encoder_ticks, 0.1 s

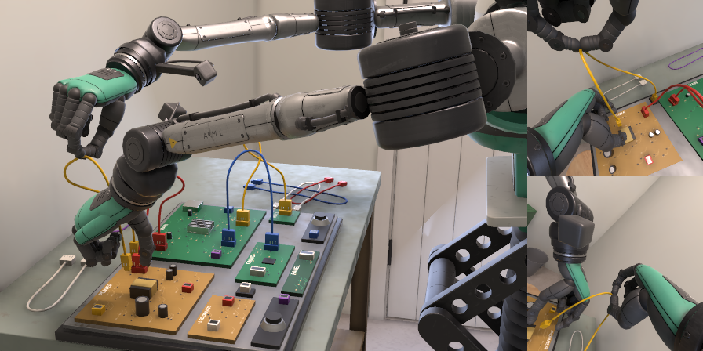R joints 94 -16 -90 36 126 -30 -52, 589 306 213, 23 42 -87, 15 87 46, 0, tips 19 40 107, 22 52 109, 6 45 63, -10 43 56, -22 42 51. L joints 111 74 -122 102 89 -34 37, 530 303 81, -7 -36 -93, -99 -4 9, 26, tips 15 -19 124, 15 -75 126, 6 -44 74, -10 -40 66, -22 -39 59. Torso joints 246. Base. Camera 111 1153 514, 25 -91 -32, -97 -26 0
3116,1866,1027,2459,3478,1706,1455,0,19,40,107,22,52,109,6,45,63,-10,43,56,-22,42,51,3315,2894,655,3210,3063,1661,2473,26,15,-19,124,15,-75,126,6,-44,74,-10,-40,66,-22,-39,59,246,0,0,2048

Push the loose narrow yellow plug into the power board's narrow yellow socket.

3116,1866,1027,2459,3478,1706,1455,0,18,47,102,21,44,103,6,44,63,-10,43,56,-21,41,51,3315,2891,654,3211,3046,1662,2499,19,15,-23,124,15,-69,126,6,-44,73,-10,-39,66,-21,-39,59,246,0,0,2048
